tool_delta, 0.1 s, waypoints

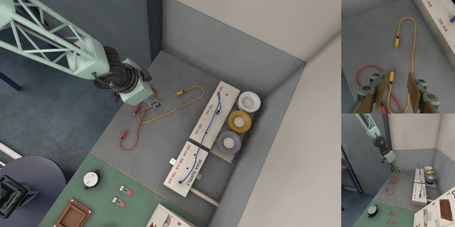R -30 844 363, 35 92 16, 46 -2 -89, 44. Base. Camera 969, 4 94 33, 100 -4 0

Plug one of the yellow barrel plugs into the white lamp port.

R485487520502490498500 B500500500
